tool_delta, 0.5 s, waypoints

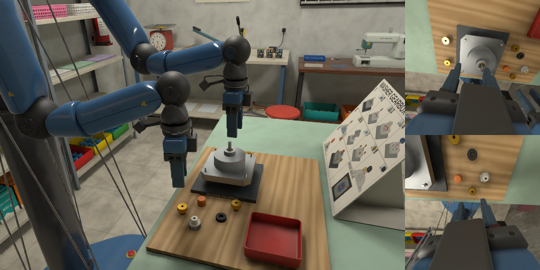R -68 398 577, 0 100 0, -5 0 -100, 38. L 85 353 751, 1 100 0, -34 0 -94, 52. Base. Camera 1367, -1 44 90, 100 3 0

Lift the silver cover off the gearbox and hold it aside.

R500500500 L494529530500500500500 B500500500
